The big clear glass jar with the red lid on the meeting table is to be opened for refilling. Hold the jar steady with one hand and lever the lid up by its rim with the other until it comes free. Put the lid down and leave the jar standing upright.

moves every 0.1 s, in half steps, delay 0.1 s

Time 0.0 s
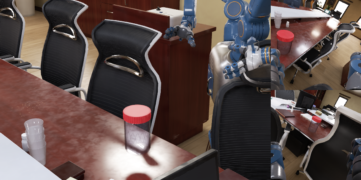C524 R553649739468516407409467526115t500428616i515570617m485570617e585568813 L587632608410523538526457586115t500572616i515429617m485429617e627553627

hold
Lt500501499i500499499m500499499
Lt500507496i500493496m500493496
Lt500514490i500485491m500485491
Lt500517486i500482487m500482487
Lt500515488i500485488m500485488
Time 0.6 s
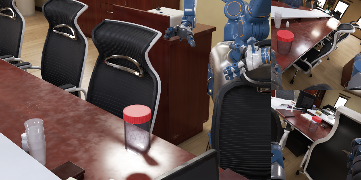C524 R553649739468516407409467526115t500428616i515570617m485570617e585568813 L587632608410523538526457586115t500582609i515418611m485418611e627553627

hold
hold
hold
hold
Rt500498499i500502499m500502499
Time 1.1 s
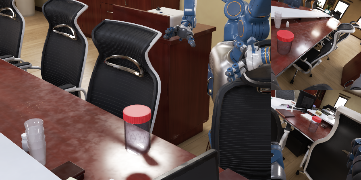C524 R553649739468516407409467526115t500428616i515571617m485571617e585568813 L587632608410523538526457586115t500591600i515412606m485412606e627553627

Rt500493496i500508496m500508496
Rt500486490i500515491m500515491
Rt500483486i500518487m500518487
Rt500485487i500514488m500514488
hold
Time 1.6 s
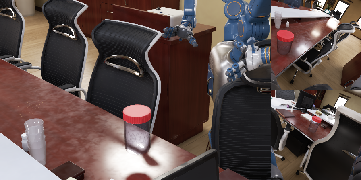C524 R553649739468516407409467526115t500413605i515586607m485586607e585568813 L587632608410523538526457586115t500591600i515412606m485412606e627553627

hold
Rt500498498
Rt500501500i500503497m500503497 Lt500499500
R500502485500498500500t500506506i500497502m500497502 L486500498500500494500t500494506i500503502m500503502
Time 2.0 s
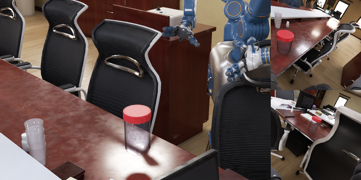C524 R553649739468516407409467526115t500409600i515588606m485588606e585568813 L587632608410523538526457586115t500591600i515412606m485412606e627553627

R500508463501494498500t500511510i500492506m500492506 L461502495502500486500t500489510i500508506m500508506
R499516439501492498500t500510509i500492506m500492506 L432504491505502478500t500490509i500508506m500508506
R496520420501490498500t500504504 L410508488506502470500t500495504i500505503m500505503
R497522408503486497500t500504503i500497501m500497501 L398508486506500466500t500496503i500503501m500503501
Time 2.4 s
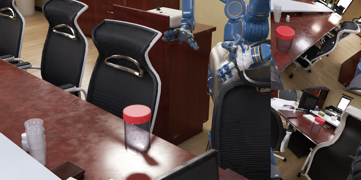C524 R552652727473516405407468520115t500418609i515579613m485579613e576573810 L573633606416535540520451585115t500581609i515421613m485421613e623551630

R499522404503486497500i500501499m500501499 L395508487506498464500
R498522402502488496500 L394510489506496466500i500499499m500499499
R496520401500490496500 L392512488507492468500i500498498m500498498
R493518402497492492500 L392514488506488470500
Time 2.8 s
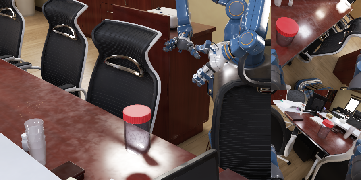C524 R552657705483518403405471511115t500420611i515576615m485576615e563581798 L550635603426554541504443582115t500580611i515425615m485425615e617552629

R489518402494494489500 L394516490505484472500
R484514404487498484500 L398516495500482474500
R478508406482502480500 L404514497492480473500
R474504416480508476500 L416510498485478474500
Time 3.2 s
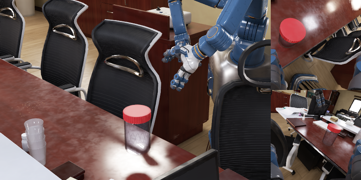C524 R548660683488511401402483510115t500420611i515576615m485576615e552593784 L527638602435568532481444581115t500580611i515425615m485425615e608555627

R471502423480514476500 L433506500477480477500
R465502423483518478500 L449504503472482478500
R458506418489520480500e482550438 L461500501472484480500
R454514414499522487500e488536430 L465500501471486481500
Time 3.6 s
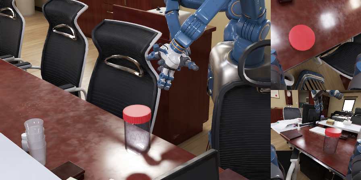C524 R542661668479502402402500521115t500420611i515576615m485576615e548602775 L516639602443581512464462585115t500579611i515425615m485425615e603555630

R451520415508522492500 L466500503469486481500
R453522420514522497500 L468500504468486482500
R455520425518522499500 L471500503472488484500
R463518439515518500500 L478500502478490486500
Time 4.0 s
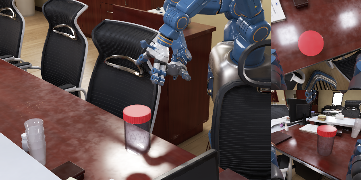C524 R531666647463511408407503538115t500420611i515576615m485576615e547607753 L507639603456588486451489587115t500579611i515425615m485425615e592553640

R473512456513514501500 L483500499483492489500
R484506476 L491500501488494493500
R492500492 L497500501
Re499502502
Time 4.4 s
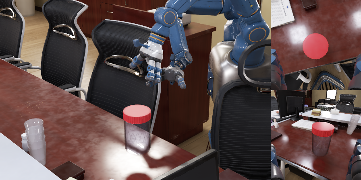C524 R527668641457516411410500543115t500420611i515576615m485576615e549606745 L504639603461589476447500585115t500579611i515425615m485425615e587554645

hold
R500500500
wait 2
R500502500 L502502501
R500514500e499516502 L502514501e502516494
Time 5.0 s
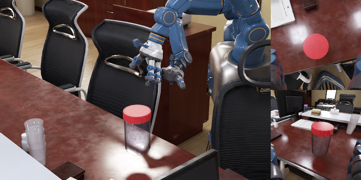C524 R527668641457516411410500543115t500420611i515576615m485576615e549606745 L504639603461589476447500585115t500579611i515425615m485425615e587554645

R500530500e499532502 L502530501e502534494
R500544500e500544500 L500544500e501544498
R500552500e499548497 L500552500e496546498
R502550501e499548497 L500550500e496544498
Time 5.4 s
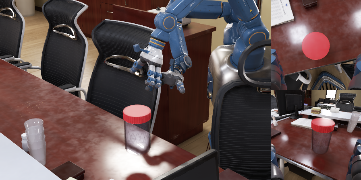C524 R527676641457516411410500543115t500420611i515576615m485576615e549616745 L504647603461589476447500585115t500579611i515425615m485425615e587562644

R502540501e500540500 L502540501e500540500
R500540500e499540502 L502538501e500540500
R500538500e499540502 L502538501e500540500
R500538500e500540500 L500540500e498540499
